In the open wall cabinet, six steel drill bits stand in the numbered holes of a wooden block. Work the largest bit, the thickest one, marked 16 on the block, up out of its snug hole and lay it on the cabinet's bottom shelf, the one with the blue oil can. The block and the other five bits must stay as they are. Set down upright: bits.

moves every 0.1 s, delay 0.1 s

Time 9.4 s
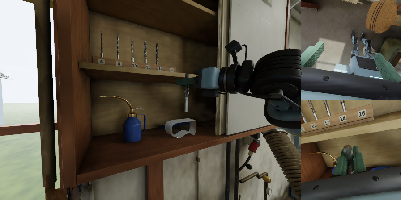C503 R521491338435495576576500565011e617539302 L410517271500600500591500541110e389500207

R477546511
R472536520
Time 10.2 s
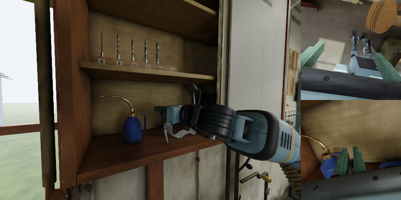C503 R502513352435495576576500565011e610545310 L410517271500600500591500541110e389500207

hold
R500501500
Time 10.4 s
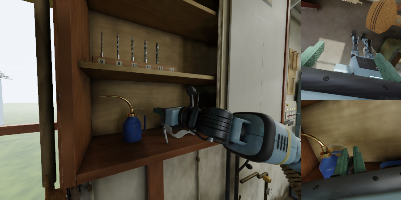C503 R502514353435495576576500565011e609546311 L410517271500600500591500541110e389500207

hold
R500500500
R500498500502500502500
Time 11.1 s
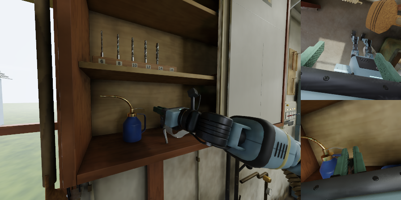C503 R502513353435485575576500566011e610548311 L410517271500600500591500541110e389500207

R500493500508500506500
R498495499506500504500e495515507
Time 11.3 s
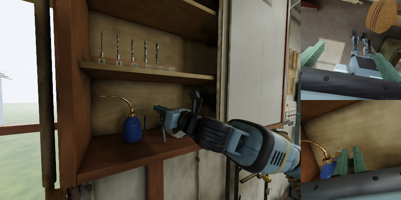C503 R502511353436478574576500566011e610550312 L410517271500600500591500541110e389500207

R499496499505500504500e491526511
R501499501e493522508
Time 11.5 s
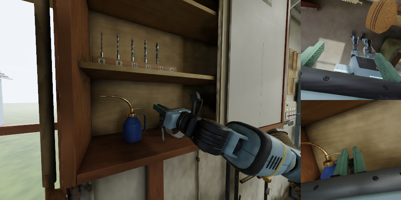C503 R502510352437472572575500566011e609553313 L410517271500600500591500541110e389500207

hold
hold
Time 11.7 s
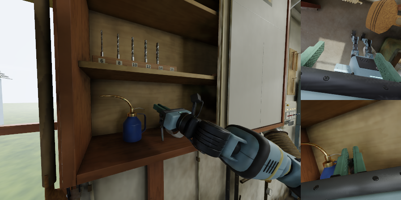C503 R502510352437470572575500566011e607558314 L410517271501600500591500541110e389500207

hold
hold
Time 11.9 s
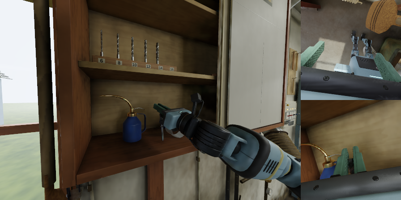C503 R502509352438469572575500566011e607558314 L410517271500600500591500541110e389500207

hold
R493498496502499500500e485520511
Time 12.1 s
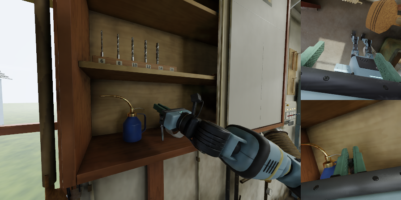C503 R502510352438469572575500566011e607558315 L410517271500600500591500541110e389500207

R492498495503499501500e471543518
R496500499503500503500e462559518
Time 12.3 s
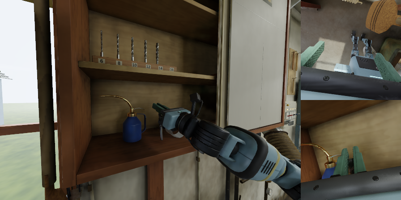C503 R500509351437468571575499566011e605561316 L410517271500600500591500541110e389500207

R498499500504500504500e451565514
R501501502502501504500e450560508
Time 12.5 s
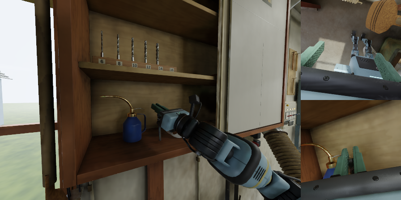C503 R500509351438465570575499566011e597573320 L410517271500600500591500541110e389500207

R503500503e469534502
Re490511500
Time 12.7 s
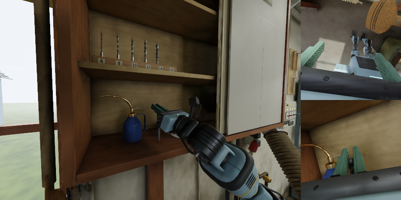C503 R500509352439462570575501566011e586586322 L410517271500600500591500541110e389500207

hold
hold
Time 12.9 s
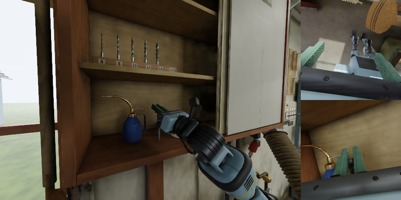C503 R501509352440462570575501566011e584589322 L410517271500600500591500541110e389500207

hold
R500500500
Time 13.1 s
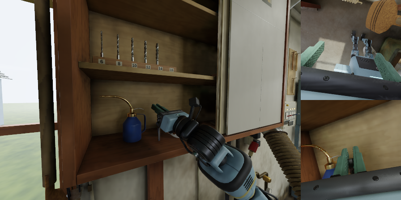C503 R501509352440462570575501566011e583589322 L410517271500600500591500541110e389500207

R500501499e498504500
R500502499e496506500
